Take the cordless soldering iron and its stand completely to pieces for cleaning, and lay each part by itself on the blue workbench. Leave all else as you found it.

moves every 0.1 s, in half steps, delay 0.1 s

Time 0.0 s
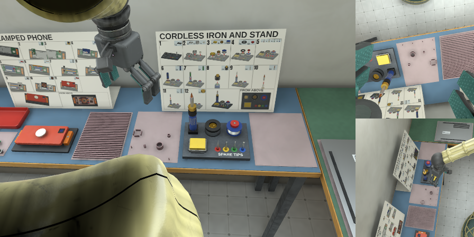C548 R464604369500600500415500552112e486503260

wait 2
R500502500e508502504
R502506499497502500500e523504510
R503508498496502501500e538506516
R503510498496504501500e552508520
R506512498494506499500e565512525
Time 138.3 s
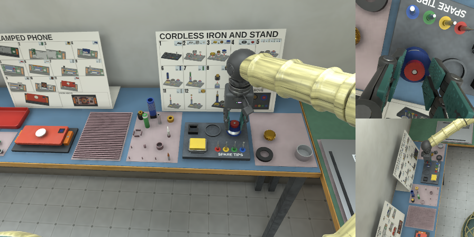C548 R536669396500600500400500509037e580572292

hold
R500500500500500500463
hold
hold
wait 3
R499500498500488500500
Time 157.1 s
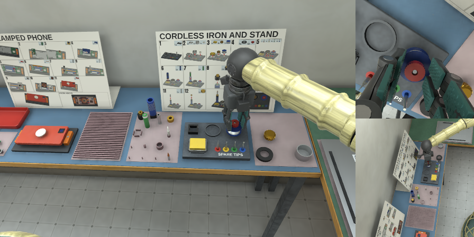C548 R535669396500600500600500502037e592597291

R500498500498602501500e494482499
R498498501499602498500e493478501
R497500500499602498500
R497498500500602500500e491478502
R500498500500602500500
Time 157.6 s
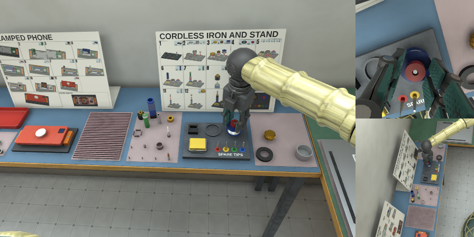C548 R535669396500600500560500420037e590591291

R502500499498604501500e493482501
R500498500498606501500
R500500500500608500500e490474500
R500498500499608498500e488474501
R497500500499608498500
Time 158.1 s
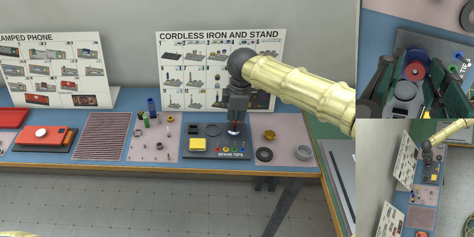C548 R536668395500600500466500406037e587585291

R498500501500608500500e486470501
R500498500500608500500
R502498499498608501500e486472501
R500498500498606501500
R497500500500606500500e480468503
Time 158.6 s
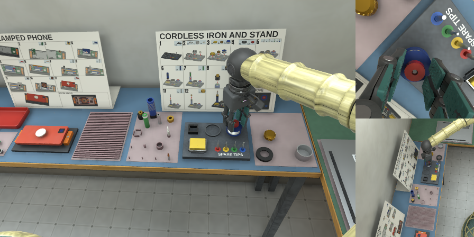C548 R536669395500600500402500478037e583576291

R498498501499608498500
R500500500498608501500e477466503
R500498500500608500500e477466503
R499500498500608500500
R500498500500608500500e468458505
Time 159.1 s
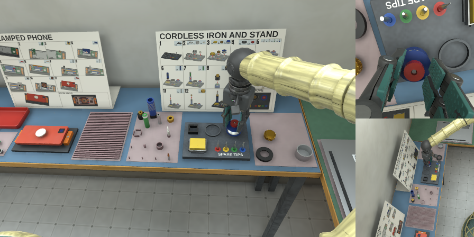C548 R536669395500600500429500570037e576566292

R498498501499606498500e467462506
R500500500498606501500
R500500500500608500500e458456508
R500498500500608500500
R499498498500608500500e452456510
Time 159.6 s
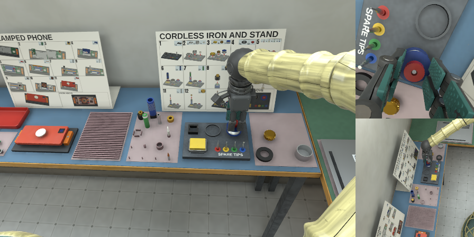C548 R536669395500600500521500598037e565554294

R500498500500584500500
R500500500500540500500
R500500500
R500500500500500500500
hold
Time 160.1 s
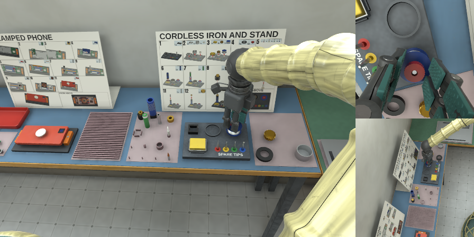C548 R536669395500600500564500577037e560550295

R500498500500500500463
hold
R500500500
hold
R498500501500476500500
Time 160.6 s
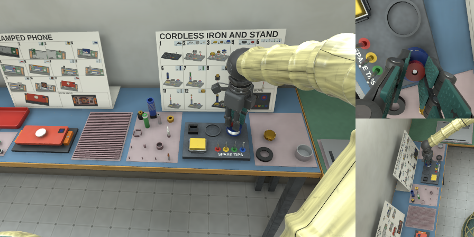C548 R536668395500600500564500577023e560550295

R498500501500434500500e533530494
R498500501500402500500e549544492
R498500501500392500500e551548490
R498500501500390500500
R498500501501390502500e542546492
